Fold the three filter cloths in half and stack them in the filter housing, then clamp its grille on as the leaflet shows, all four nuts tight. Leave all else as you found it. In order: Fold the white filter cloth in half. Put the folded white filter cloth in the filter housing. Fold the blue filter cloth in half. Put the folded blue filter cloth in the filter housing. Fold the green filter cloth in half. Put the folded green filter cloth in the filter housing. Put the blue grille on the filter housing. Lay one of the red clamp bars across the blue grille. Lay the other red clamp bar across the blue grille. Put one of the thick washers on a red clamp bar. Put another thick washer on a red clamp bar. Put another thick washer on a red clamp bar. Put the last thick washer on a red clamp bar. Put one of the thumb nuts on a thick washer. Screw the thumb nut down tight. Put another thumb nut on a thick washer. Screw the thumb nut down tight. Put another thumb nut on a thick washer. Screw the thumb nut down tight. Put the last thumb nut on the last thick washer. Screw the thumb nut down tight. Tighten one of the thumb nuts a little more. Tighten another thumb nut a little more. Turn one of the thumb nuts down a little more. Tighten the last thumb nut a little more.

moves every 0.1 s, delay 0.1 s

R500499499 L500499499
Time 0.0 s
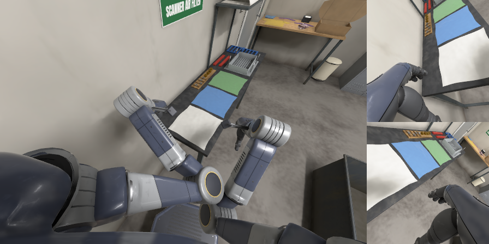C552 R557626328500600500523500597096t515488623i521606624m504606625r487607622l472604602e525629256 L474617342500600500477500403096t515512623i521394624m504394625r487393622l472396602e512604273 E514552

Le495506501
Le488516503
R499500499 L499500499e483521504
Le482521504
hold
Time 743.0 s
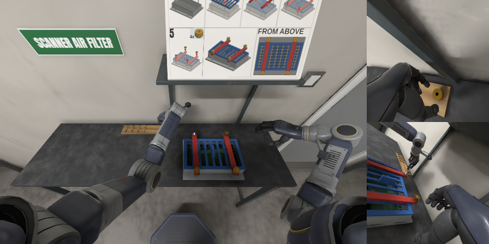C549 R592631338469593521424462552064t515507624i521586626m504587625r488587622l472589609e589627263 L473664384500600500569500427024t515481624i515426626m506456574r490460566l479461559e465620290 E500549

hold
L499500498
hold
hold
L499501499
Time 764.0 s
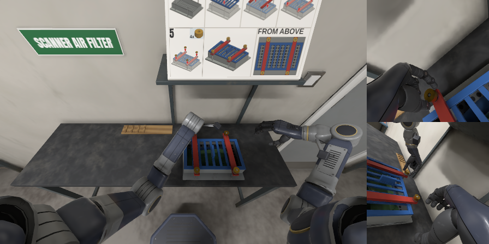C549 R592631338469593521424462552064t515507624i521586626m504587625r488587622l472589609e589627263 L513650360500600500492500400008t500470625i530438626m507456569r490459562l478460556e466629276 E500549

Lt516507499i485494499
Lt513503499i489498499
Lt507497499i495504499
Lt502490499i499510499
Lt500487498i501512498
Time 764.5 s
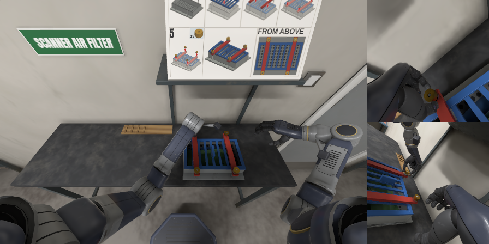C549 R592631338469593521424462552064t515507624i521586626m504587625r488587622l472589609e589627263 L513650360500600500492500400013t517473624i515435625m507456568r490459562l478460556e466629276 E500549

Lt498489498i502511498
Lt497489497i502511497
Lt497489498i503511497
Lt496488498i504512497
Lt495487498i505512497
Lt495486498i505513497
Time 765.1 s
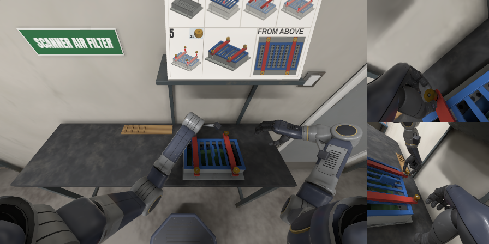C549 R592631338469593521424462552064t515507624i521586626m504587625r488587622l472589609e589627263 L513650360500600500492500400011t514472625i518436626m507456569r490459562l478460556e466629276 E500549

Lt497485498i504513497
Lt499485498i502514497
Lt501485498
Lt496497499i502502499
Lt495500499i504499499
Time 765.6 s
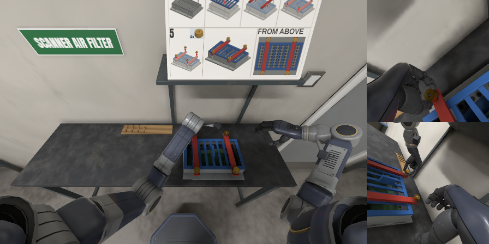C549 R592631338469593521424462552064t515507624i521586626m504587625r488587622l472589609e589627263 L513650360500600500492500400004t503468625i528441626m507456569r490459562l478460556e466629277 E500549

Lt496501500i503498500
Lt501504500i499495500
Lt509507500i492492500
Lt515508500i486493500
Lt516506500i487495500
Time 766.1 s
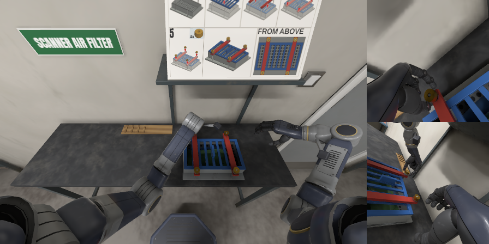C549 R592631338469593521424462552064t515507624i521586626m504587625r488587622l472589609e589627263 L513650360500600500492500400010t502471625i528436625m507456569r490459562l478460556e466629276 E500549

Lt510499499i492501499
Lt504492499i498508499
Lt501488498i501512498
Lt498489498i502512498
Lt497489498
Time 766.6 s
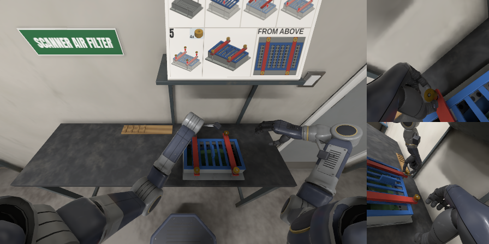C549 R592631338469593521424462552064t515507624i521586626m504587625r488587622l472589609e589627263 L513650360500600500492500400012t517473625i515435625m507456568r490459562l478460556e466629276 E500549

hold
Lt496488498i503511497
Lt495488497i505512496
Lt495486497i506513496
Lt496485498i505513497
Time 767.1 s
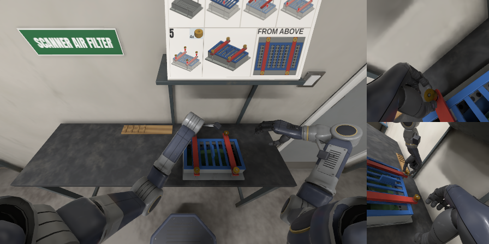C549 R592631338469593521424462552064t515507624i521586626m504587625r488587622l472589609e589627263 L513650360500600500492500400011t511472625i520437626m507456569r490459562l478460556e466629277 E500549

Lt497485498i502513497
Lt499485498i500513497
Lt497496500i503503500
Lt496499500i504500500
Lt496501500i504498500
